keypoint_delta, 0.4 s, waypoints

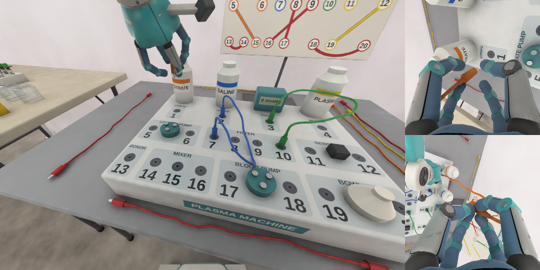R -72 -257 264, -11 78 62, 61 -44 66, 6, tips 0 -5 122, 15 0 120, 0 14 120, -5 0 124. L -67 80 328, 14 83 54, 57 38 -73, 33, tips 0 23 123, 23 0 123, 0 -23 123, -23 0 123. Base. Head 0 41. Camera 1052, 0 66 75, 100 0 0

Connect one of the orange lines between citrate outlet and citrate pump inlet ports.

R500500500503497504497502496t500512493i486500493m500488494r522500485 L498500505481487525518512477t500488495i484500492m500516492r516500492 B500500500
